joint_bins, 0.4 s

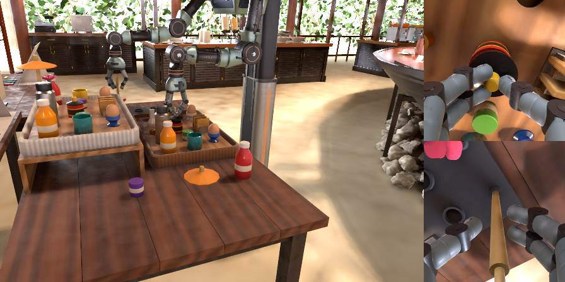R joints 36 -3 51 -2 -86 33, 598 -212 910, 1 0 -100, 85 -52 1, 24, tips 0 -21 145, 12 20 146, -12 20 147. L joints 0 -1 96 -1 -95 14, 418 234 883, 0 0 -100, -97 -24 0, 5, tips 0 12 145, 12 -10 147, -12 -10 147. Torso joints 890. Base. Camera 775 1456 1259, -36 -85 -37, -92 38 3

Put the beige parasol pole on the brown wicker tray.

128 128 128 128 128 128 31 128 131 128 128 125 128 128 123 127 124 128 129 127 137 130 0 128 128 128 128 128 128 128 128 128 128 128 128 128
